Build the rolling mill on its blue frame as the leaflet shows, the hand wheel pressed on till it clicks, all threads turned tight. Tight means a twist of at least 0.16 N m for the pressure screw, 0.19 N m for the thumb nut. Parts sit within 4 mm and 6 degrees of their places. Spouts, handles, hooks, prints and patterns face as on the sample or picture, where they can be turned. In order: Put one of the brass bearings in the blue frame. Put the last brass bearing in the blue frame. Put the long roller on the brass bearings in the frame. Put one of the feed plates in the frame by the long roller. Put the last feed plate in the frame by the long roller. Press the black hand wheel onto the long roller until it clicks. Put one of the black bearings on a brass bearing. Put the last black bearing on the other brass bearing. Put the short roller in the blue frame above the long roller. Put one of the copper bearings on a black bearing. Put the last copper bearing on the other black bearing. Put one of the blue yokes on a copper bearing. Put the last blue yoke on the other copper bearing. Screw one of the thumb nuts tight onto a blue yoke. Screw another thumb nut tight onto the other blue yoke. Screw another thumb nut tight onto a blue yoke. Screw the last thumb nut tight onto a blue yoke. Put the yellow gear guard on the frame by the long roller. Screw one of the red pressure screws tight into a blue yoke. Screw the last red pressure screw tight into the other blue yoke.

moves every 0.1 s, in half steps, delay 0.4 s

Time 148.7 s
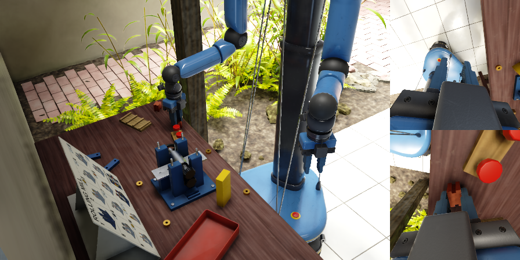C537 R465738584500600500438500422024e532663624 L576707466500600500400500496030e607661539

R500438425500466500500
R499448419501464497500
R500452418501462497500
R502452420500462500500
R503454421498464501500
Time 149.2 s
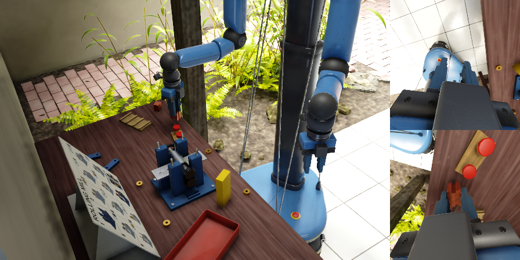C537 R465720576499600500448500414024e530663623 L577707466500600500400500496030e607661539

R503458421499464498500
R502466420499464498500
R502474420500464500500
R500482421500464500500
R500486421498462501500
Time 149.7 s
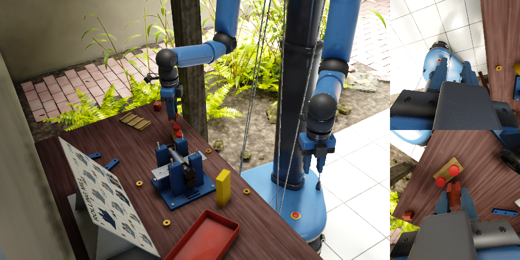C537 R465706553499600501481500402024e519662611 L576707466500600500400500496030e607661539

R502488420498462501500
R502488420500464500500
R501488422499466498500
R501492430497468499500
R500500447498476501500
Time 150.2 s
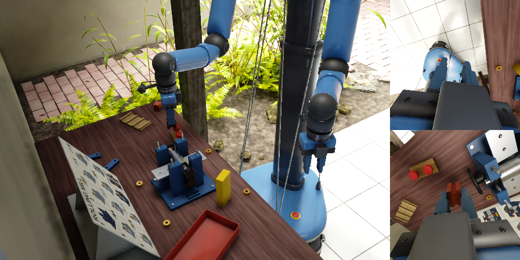C537 R465700531500600501517501401024e510657595 L576707466500600500400500496030e607661539

R501506466500484500500
R501504487500492500500
hold
R501496502
hold
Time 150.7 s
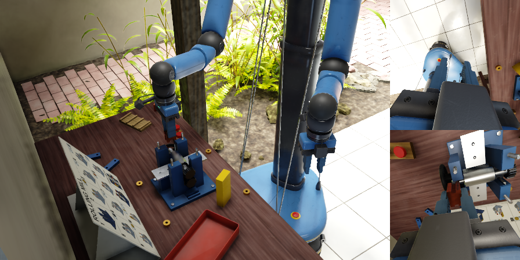C537 R465699511500600500546500411024e505649580 L576707466500600500400500496030e607661539

R500498500
hold
R500502500
R499510503497500499500
R499516503
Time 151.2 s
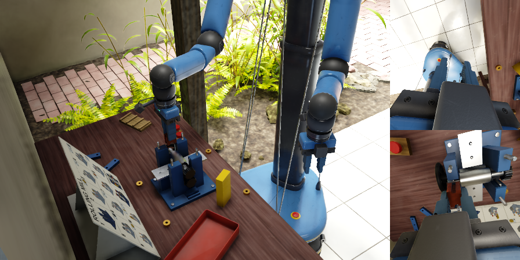C537 R465699510500600500549500413024e505648579 L576707466500600500400500496030e607661539

R501520502
R500528500
R500536500
R500534500
R501528502
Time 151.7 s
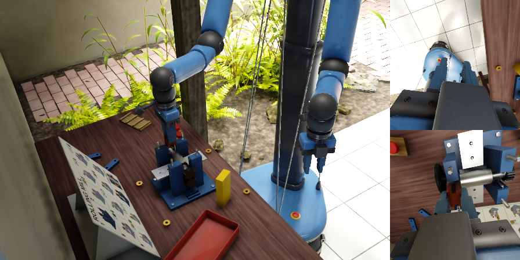C537 R465702510500600499549499413024e505648579 L576707466500600500400500496030e607661539

R501516502
hold
hold
R500502500500500500510
R500502500500500500508
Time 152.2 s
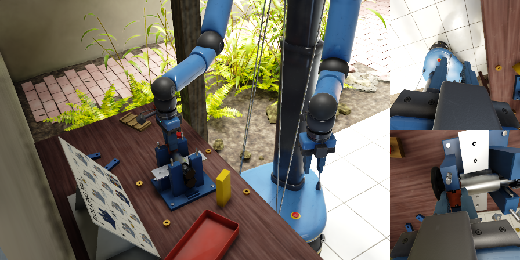C537 R465711510500600499549499413024e505649579 L576707466500600500400500496030e607661539

hold
hold
hold
hold
hold
hold
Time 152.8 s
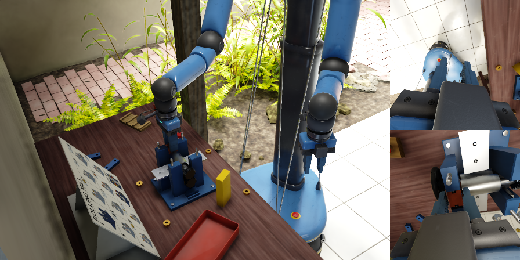C537 R465711510500600499549499413032e505648579 L576707466500600500400500496030e607661539

R500486500
R500472500500500500508
R499462506500504500500
R497456514500508500500
R494466531500518500500
R489482548500530500500
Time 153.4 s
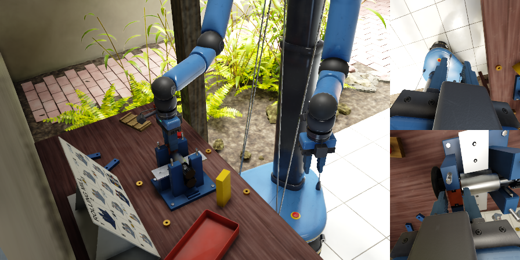C537 R465709509500600499549499413032e505649579 L576707466500600500400500496030e607661539

R488496558502536499500
R487502559502536499500
R487508557500534500500
R488512558500536500500
R488512558500536500500
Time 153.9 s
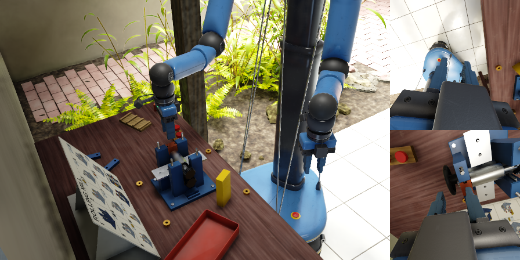C537 R463702518500600499533499405040e506651584 L576707466500600500400500496030e607661539

R487512559502536499500
R487514559502536499500
R487514557501536502500
R487514557501534502500
R488512558500534500500
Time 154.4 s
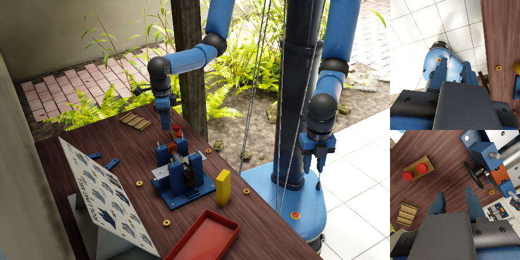C537 R460704534500600499499499400040e509657595 L576707466500600500400500496030e607661539

R487512559500536500500
R486512558500536500500
R487514557502536499500
R488514558502536499500
R488512558500536500500
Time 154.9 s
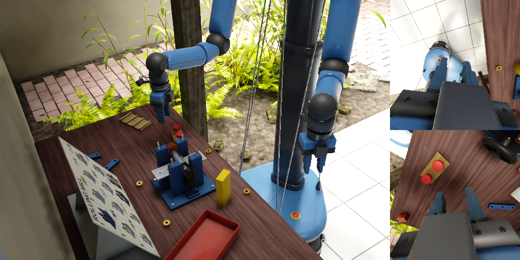C537 R457708550500600499465499406040e513660605 L576707466500600500400500496030e607661539

R488512558500536500500
R487512557501534502500
R487514559501534502500
R487514559500536500500
R488512558502536499500
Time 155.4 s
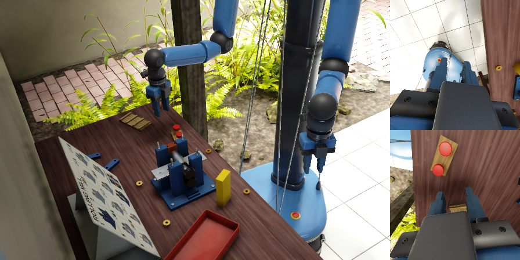C537 R453712566500600499435500424040e517662613 L576707466500600500400500496030e607661539

R487512557502536499500
R487512557500536500500
R487514557501534502500
R487512559501536502500
R488512558500536500500
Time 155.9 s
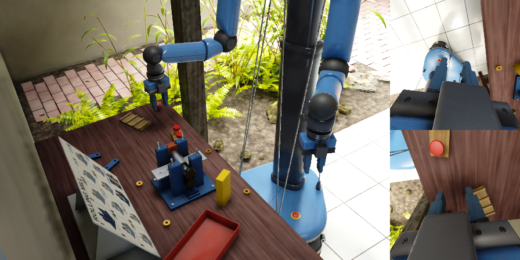C537 R450715582500600500413500450040e521662618 L576707466500600500400500496030e607661539

R487512557500536500500
R487514557502536499500
R488514558502536499500
R487514559500534500500
R487514559501534502500
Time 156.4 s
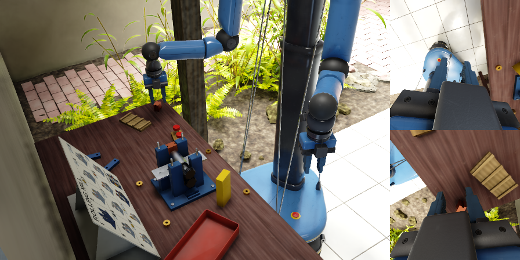C537 R446719598500600499402500482040e523663620 L576707466500600500400500496030e607661539

R487518557501536502500
R490520553500534500500
R491520540502524499500
R493518526503514501500
R498510511501506502500
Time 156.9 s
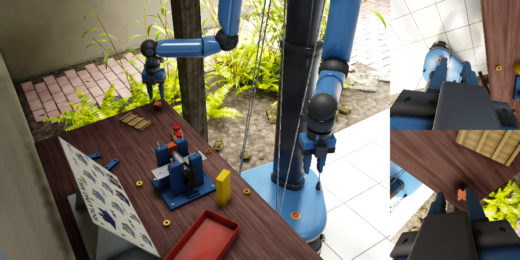C537 R443723614500600500401500516040e523663621 L576707466500600500400500496030e607661539

R501502502500502500500
hold
hold
R498512501
R498526501
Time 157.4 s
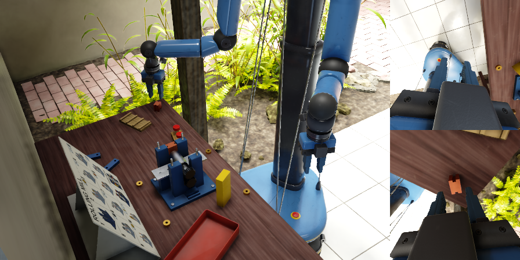C537 R441727622500600500405500533040e521663622 L576707466500600500400500496030e607661539

R498536501
R500542500
R500538500
R500528500
hold
R500502500
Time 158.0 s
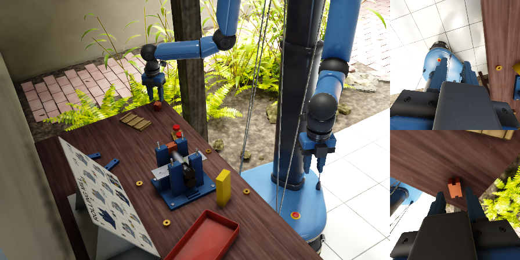C537 R441732622500600500405500533040e520662622 L576707466500600500400500496030e607661539

hold
R500500500500498500460
hold
hold
hold
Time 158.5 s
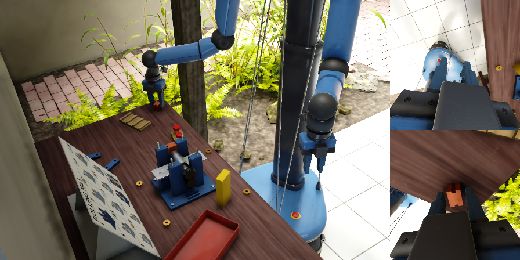C537 R441739622500600500405500532040e519662622 L576707466500600500400500496030e607661539

hold
hold
hold
hold
R500488500
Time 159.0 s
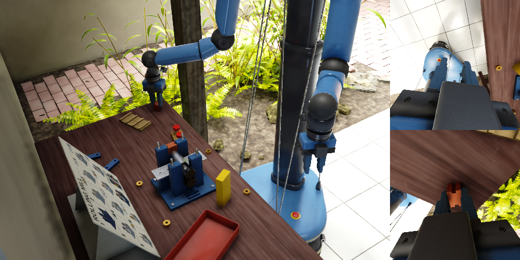C537 R441739622500600500405500532024e519662622 L576707466500600500400500496030e607661539

R502476496500502500500
R506468479500504500500
R508464458500506500500
R512460435500510500500
R515460415500514500500
R518462404500514500500
R518462401498514501500
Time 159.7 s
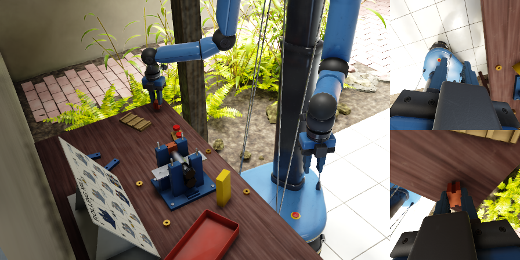C537 R441734619500600500406500534024e520662622 L576707466500600500400500496030e607661539

R517462400497516499500
R517462400499516498500
R517462400500516500500
R518462401498516501500
R517462400497514499500
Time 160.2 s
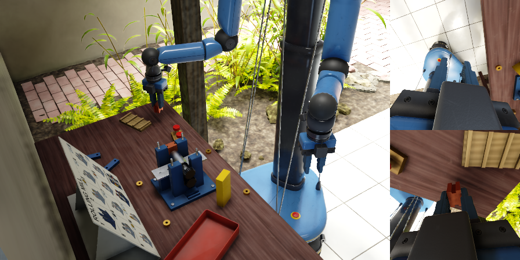C537 R446723595499600500411499545024e522663620 L576707466500600500400500496030e607661539

R517462400499514498500
R517462400499516498500
R517462400500516500500
R518462401500516500500
R518462401497514499500
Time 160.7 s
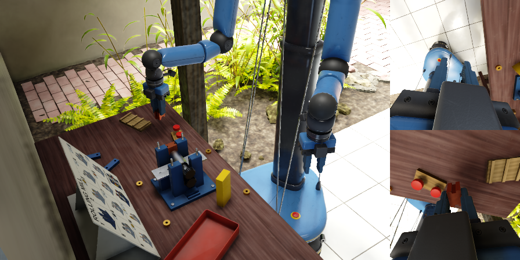C537 R450713567500600500418500558024e517662614 L576707466500600500400500496030e607661539

R518464401497514499500
R521466402500516500500
R525468401500516500500
R530474401498516501500
R538480402498516501500
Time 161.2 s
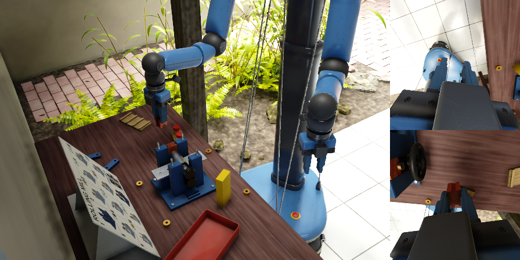C537 R455703540500600500428500569024e509658600 L576707466500600500400500496030e607661539

R544486403499516498500
R549494407499514498500
R553500409498514501500
R549504419498514501500
R543506431499512498500
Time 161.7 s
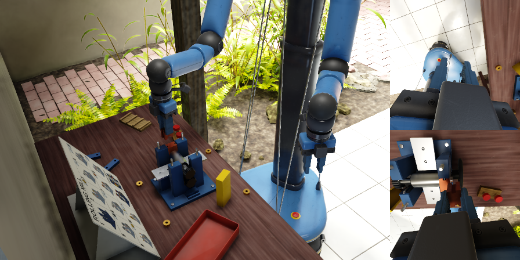C537 R463697512500600500439499580024e504650582 L576707466500600500400500496030e607661539

R530508451499508498500
R517508472498506501500
R508506490
R502500499
hold
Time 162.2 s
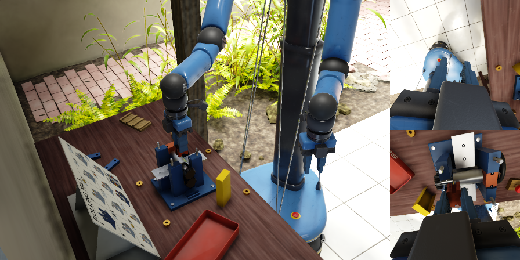C537 R476698490500600500450500587024e506639565 L576707466500600500400500496030e607661539

hold
R500506500
R500516500502498499500
R500520500
R498522501
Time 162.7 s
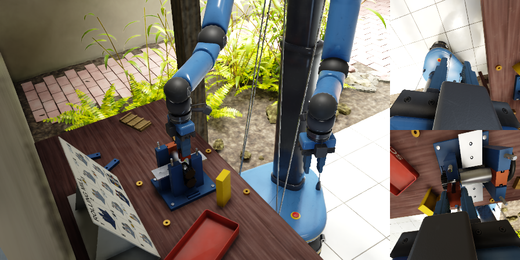C537 R477699487500600500452500588024e506636562 L576707466500600500400500496030e607661539

R499530503
R500536500
R500532500
R500522500
R501510502
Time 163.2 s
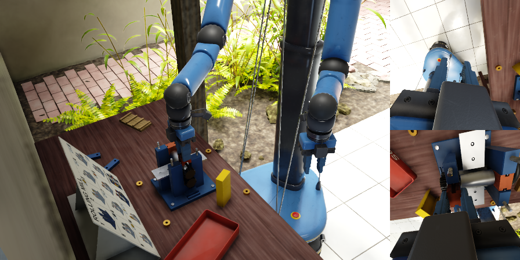C537 R477705487500600501451500587024e506635561 L576707466500600500400500496030e607661539

hold
R501500502
hold
R501502502500500500510
R501502502500500500508
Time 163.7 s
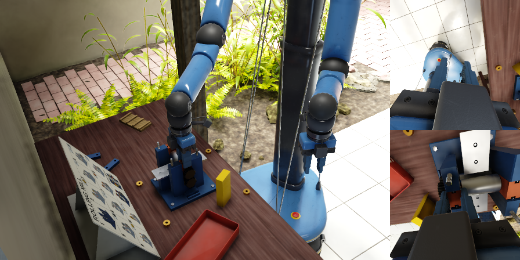C537 R477711487500600500451500587024e505634560 L576707466500600500400500496030e607661539

hold
hold
R500500500
hold
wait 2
R500486500
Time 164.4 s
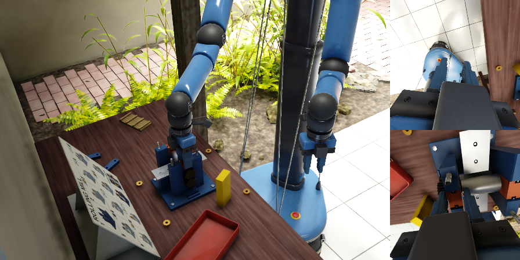C537 R477712487500600500451500587032e505634560 L576707466500600500400500496030e607661539

R500472500500500500508
R499466506
R496466512
R485474532500502500500
R475482556
R466488578500502500500
R459494593500504500500
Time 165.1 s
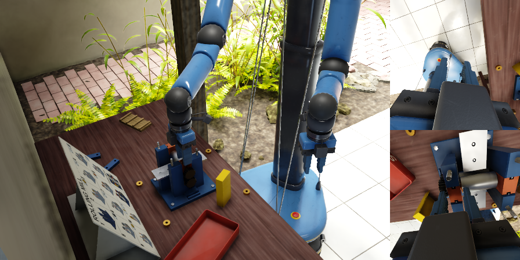C537 R477707488500600500451500587032e506635561 L576707466500600500400500496030e607661539

R456500599
R456504599502504499500
R457508598
R458514595
R457520594501504502500
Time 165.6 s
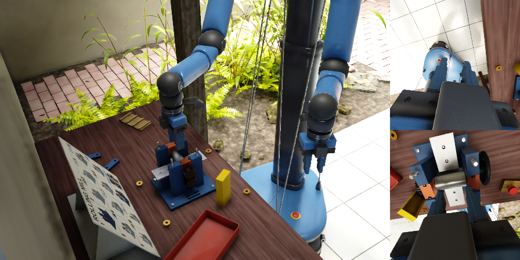C537 R470702504500600500453500588040e506647576 L576707466500600500400500496030e607661539

R457524594
R458526595500504500500
R458526595
R459528593501502502500
R459530593503504501500
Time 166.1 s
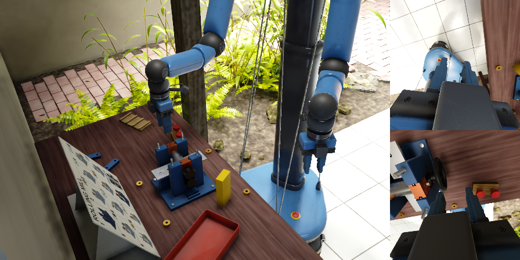C537 R458705531500600500455500590040e507655594 L576707466500600500400500496030e607661539

R459528593
R459528593500504500500
R459528593
R459530593501502502500
R459528593501504502500
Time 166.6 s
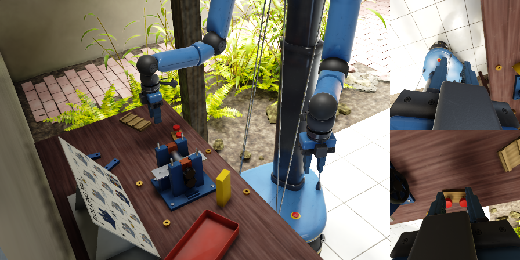C537 R447713557500600500458500591040e509659606 L576707466500600500400500496030e607661539

R457528594
R457528594501502502500
R459528593503504501500
R459528593
R457526591500502500500
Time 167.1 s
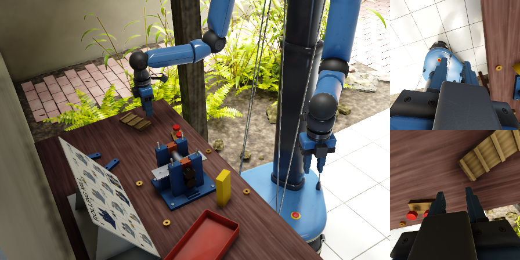C537 R435721583500600500461501592040e509660614 L576707466500600500400500496030e607661539

R460524584500504500500
R468522574
R478516553501502502500
R485508532
R493502514
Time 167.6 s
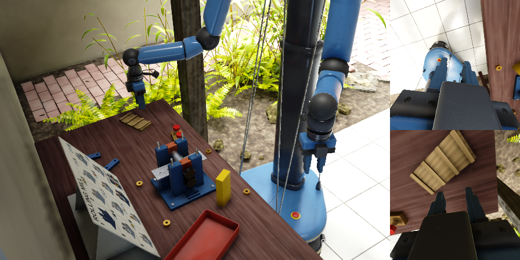C537 R424729609501600500463500593040e502659619 L576707466500600500400500496030e607661539

hold
R500500500
hold
hold
hold
